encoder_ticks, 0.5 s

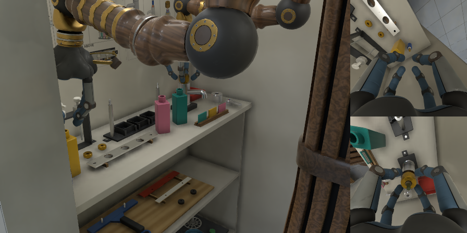R joints 36 13 -44 88 10 -98 69, 617 -233 996, -1 0 -100, 50 -86 0, 54, tips 0 -37 179, 36 0 179, 0 37 179, -37 0 179. L joints -57 -22 60 115 13 -99 14, 468 404 1045, 8 10 -99, -97 -20 -10, 35, tips 0 27 179, 27 0 179, 0 -27 179, -27 0 179. Torso joints 716. Base. Camera -252 820 1354, 61 -70 -37, -75 -66 -1
2453,2201,1542,3050,2158,936,2836,54,0,-37,179,36,0,179,0,37,179,-37,0,179,1397,1798,2733,3360,2198,927,2209,35,0,27,179,27,0,179,0,-27,179,-27,0,179,716,0,0,2048

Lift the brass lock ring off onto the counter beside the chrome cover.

2397,2188,1618,3052,2137,935,3226,55,0,-36,178,36,0,179,0,37,179,-37,0,179,1397,1798,2733,3360,2198,927,2209,35,0,27,180,27,0,179,0,-28,179,-28,0,179,716,0,0,2048
